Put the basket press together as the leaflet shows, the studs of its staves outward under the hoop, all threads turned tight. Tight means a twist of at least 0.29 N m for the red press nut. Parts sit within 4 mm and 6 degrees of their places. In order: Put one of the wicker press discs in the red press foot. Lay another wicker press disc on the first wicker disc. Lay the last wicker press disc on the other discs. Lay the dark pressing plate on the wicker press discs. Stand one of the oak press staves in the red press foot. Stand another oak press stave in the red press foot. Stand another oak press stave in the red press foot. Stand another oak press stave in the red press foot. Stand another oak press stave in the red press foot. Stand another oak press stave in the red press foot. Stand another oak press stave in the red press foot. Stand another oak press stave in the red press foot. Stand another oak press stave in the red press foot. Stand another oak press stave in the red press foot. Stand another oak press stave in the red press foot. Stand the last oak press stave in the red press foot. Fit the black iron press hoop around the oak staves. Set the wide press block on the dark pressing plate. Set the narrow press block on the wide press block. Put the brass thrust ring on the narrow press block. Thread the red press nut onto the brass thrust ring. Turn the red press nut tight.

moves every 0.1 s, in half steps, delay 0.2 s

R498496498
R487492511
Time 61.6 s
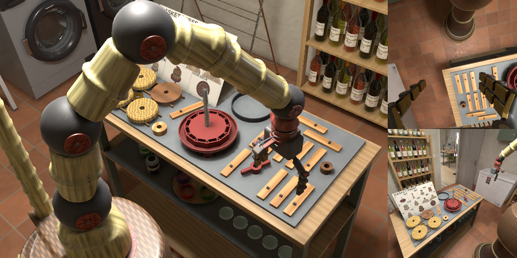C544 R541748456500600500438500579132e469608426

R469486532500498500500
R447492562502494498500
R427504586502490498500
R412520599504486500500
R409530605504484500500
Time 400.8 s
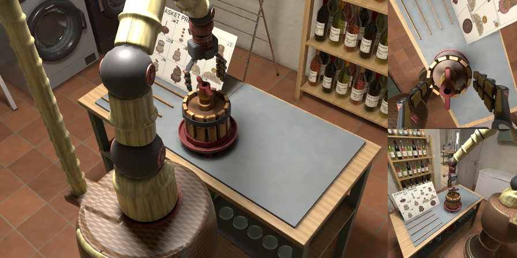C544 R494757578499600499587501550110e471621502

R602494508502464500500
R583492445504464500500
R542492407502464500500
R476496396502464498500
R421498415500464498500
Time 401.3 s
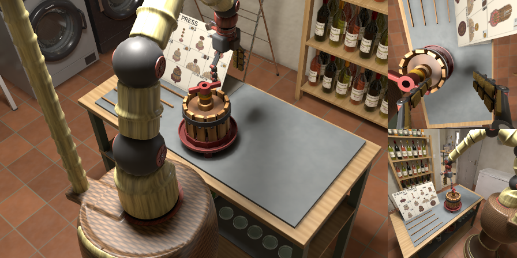C544 R513758578498600500567501574110e479623502

R381500464498464498500
R370502520498464500500
R395502578498464500500
R439502609498466502500
R501498616500466502500
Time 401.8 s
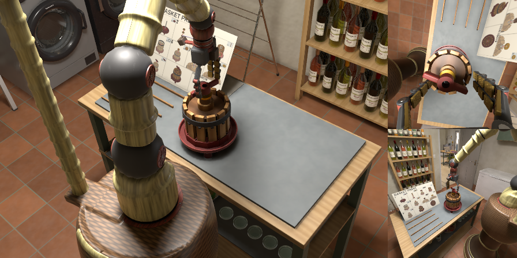C544 R488758574501600500540500592110e467619499

R551498590502466502500
R587496537504466502500
R594494480502466502500
R567494421502464500500
R521496389502464500500
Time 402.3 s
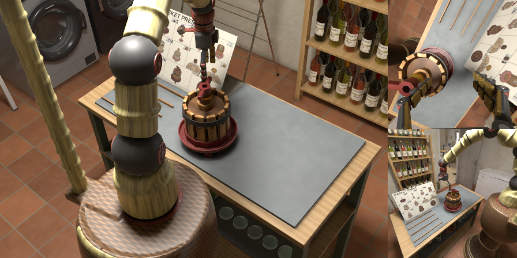C544 R499759591500600499510501599110e474627510

R455498386502464500500
R405498412500464498500
R374500466498464498500
R372500522496466500500
R406502575498466502500
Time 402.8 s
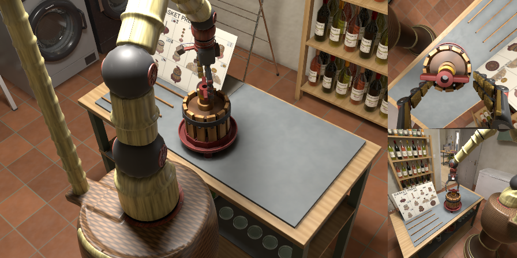C544 R487759569501600501478499598109e467617496

R454502603498466502500
R518498598500464502500
R565498567502464502500
R594496508502466502500
R594494449502466502500
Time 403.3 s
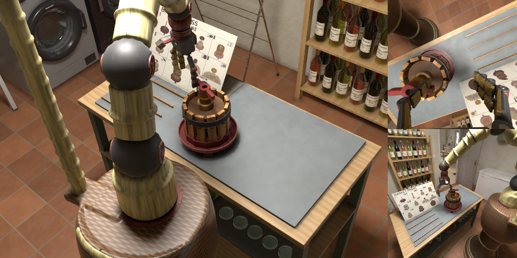C544 R479760590501600499449502586110e465625509

R558494398502464500500
R508496372502464498500
R444500379500464498500
R401498412500464498500
R378500470498464500500
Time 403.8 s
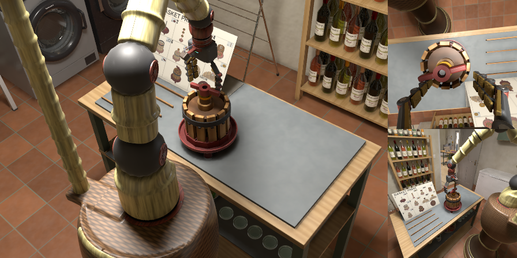C544 R488760568500600501425500566109e467617495

R386500523496466500500
R426502572498466502500
R478500595498466502500
R542498582500464502500
R586496547502464502500
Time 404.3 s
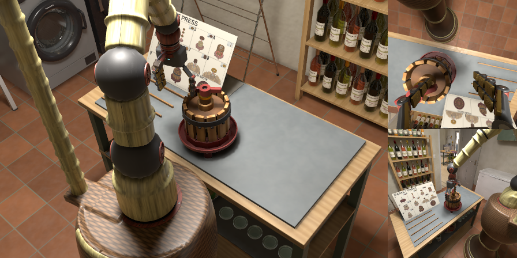C544 R466761575502600500408502540110e458619500

R606496485502464502500
R600496430502464500500
R556498382502464500500
R509496366502466498500e496472423
R469498389500472498500
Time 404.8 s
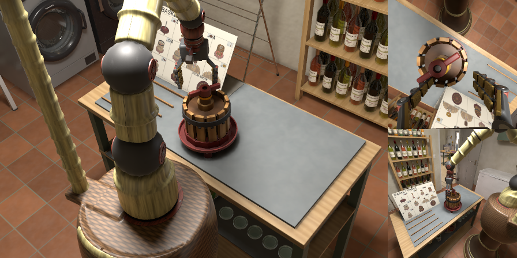C544 R488761570500600501400500508109e467618496

R456498426498480498500
R469498467496490500500
hold
hold
hold
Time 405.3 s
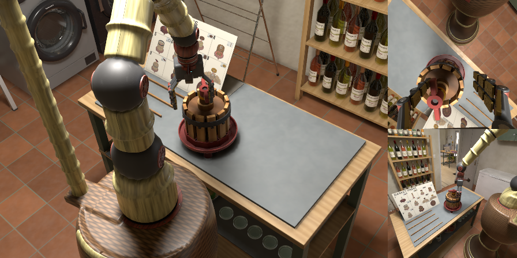C544 R481761553501600501400501493110e463614486

hold
hold
hold
hold
hold
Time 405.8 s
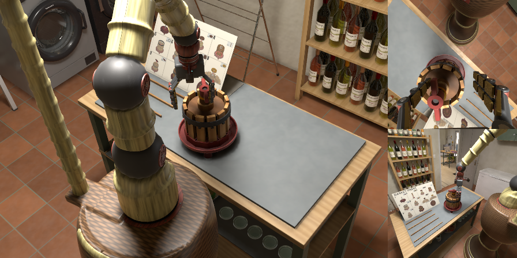C544 R481761553501600500400501493110e463614486

R502498500
hold
hold
hold
R512490525502512500500
R522482556500524500490
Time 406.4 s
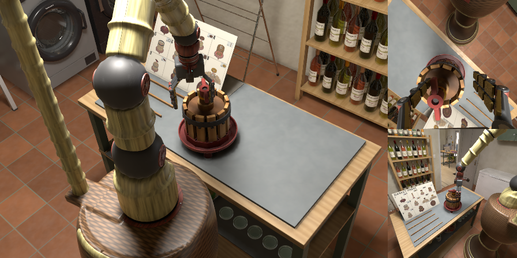C544 R481761554501600500400501493110e463614486

R530478575500532500500
R531482569500534500470
R531486533502534500500
R529490494502532502460
R524492478502522500460
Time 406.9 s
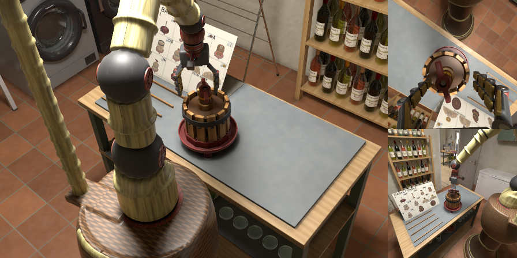C544 R487758568500600500401501516109e467617494

R517494483502510500460
R509498493500500500467
R504500498
hold
R502498498500500500461
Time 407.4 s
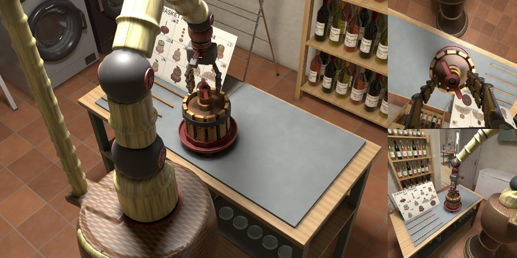C544 R491757566500600500404500528071e468616493

hold
R500496494
hold
hold
hold
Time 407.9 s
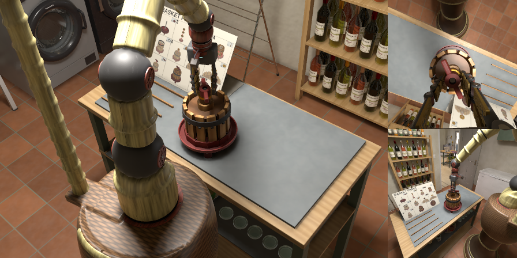C544 R491757566500600500404500528039e468616493

hold
hold
hold
hold
hold
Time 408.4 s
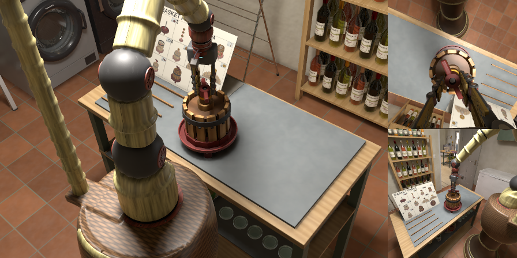C544 R491757566500600500404500528038e468616493

hold
R500496496
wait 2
R500496496500534500500
R500496496500566500500
R500496496500584500500
R500496496500582500500
R500496496500564500500
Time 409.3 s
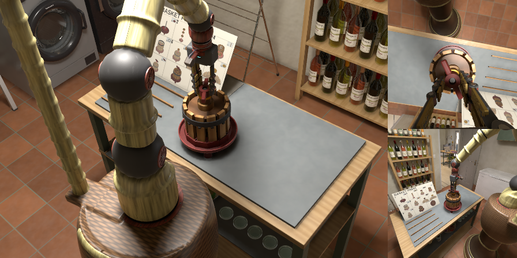C544 R491757566500600500421500561038e468616493

R500496496500544500500
R500496496500534500500
R500496496500532498500
R500496496500530498500
R500496496500530500500
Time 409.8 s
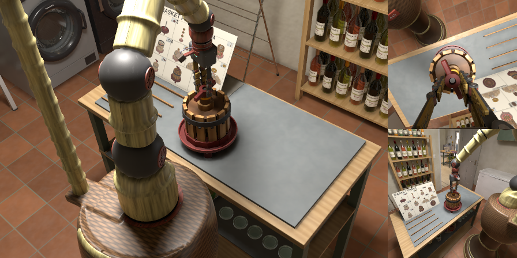C544 R492758566500600500453500588038e468616493

R500496496500532500500
R500496498500532500500
R500496498500532500500
R500496498500532500500
R500496498500526500500
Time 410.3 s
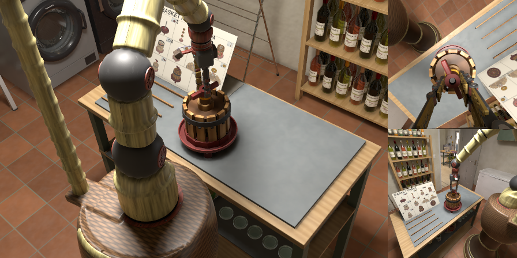C544 R491758566500600500477500597038e468616493

R500496498500518500500
R500496498500498500500
hold
hold
hold
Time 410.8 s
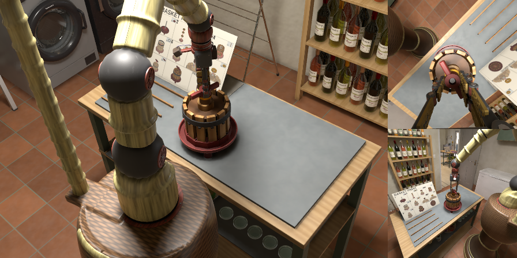C544 R491758566500600500486500599038e468616493

hold
R502496496500496500526
hold
hold
hold
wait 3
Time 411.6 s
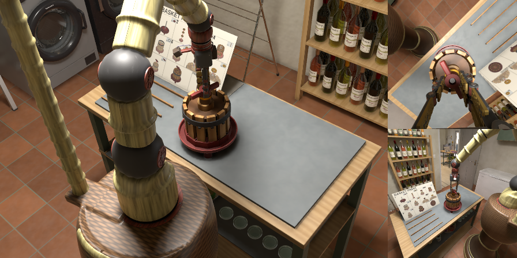C544 R492757566500600500485500599043e468616493

hold
hold
R500498498
R500492498
R500466496
R499436490
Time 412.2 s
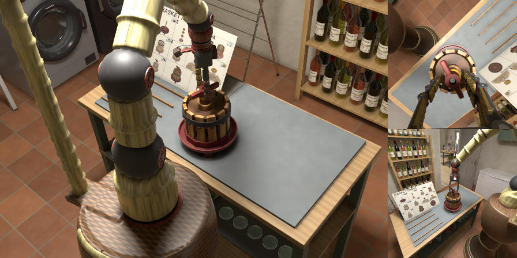C544 R491758566500600500484500599064e468616493

R492414469
R484410447
R481424434
R481446436
R487468457
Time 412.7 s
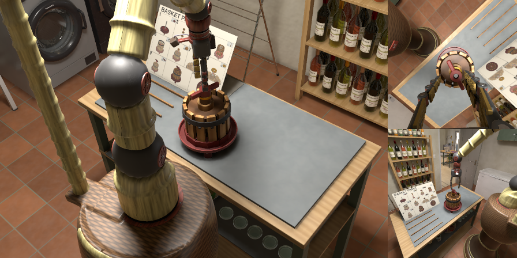C544 R489741559500600501484499599064e463607477

R494482477
hold
hold
hold
hold
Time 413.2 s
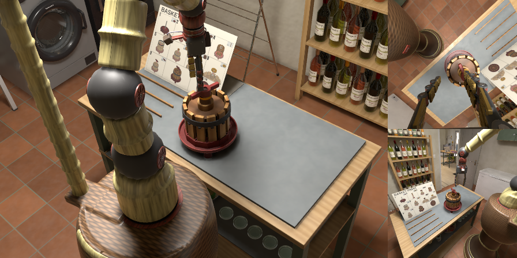C544 R487735552500600500484500599064e461605471

hold
R500496494
hold
R502496496
hold
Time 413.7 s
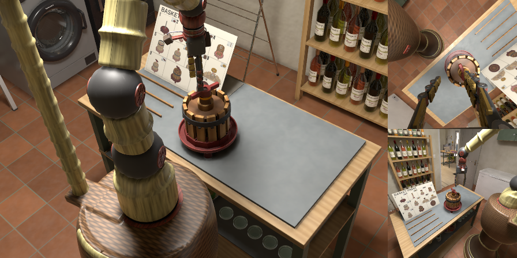C544 R487735551500600500484500599064e461604470

hold
hold
hold
hold
R500498496
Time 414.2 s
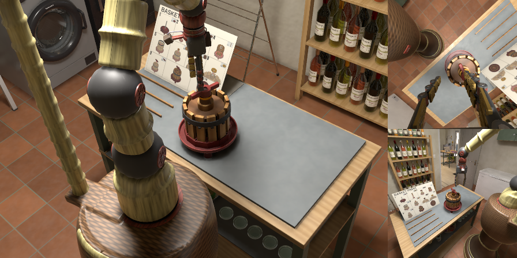C544 R487735551500600500484500599064e461604470

hold
hold
hold
hold
hold
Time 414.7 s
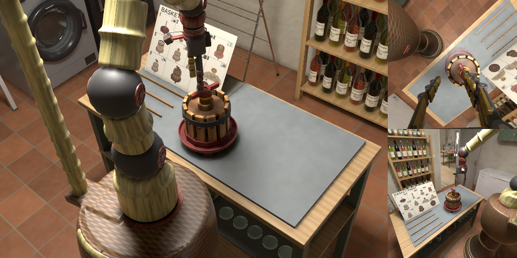C544 R487735551500600500484500599064e461604470

done
